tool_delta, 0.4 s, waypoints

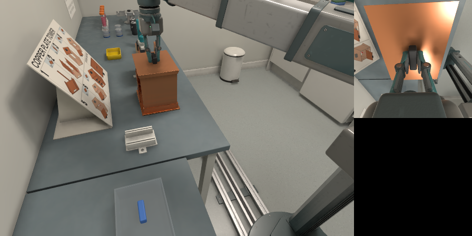R -83 291 661, 0 100 0, 96 0 28, 16. Base. Camera 480, 0 66 75, 100 0 0

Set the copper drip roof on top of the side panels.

R499500505500500500513 B500500500
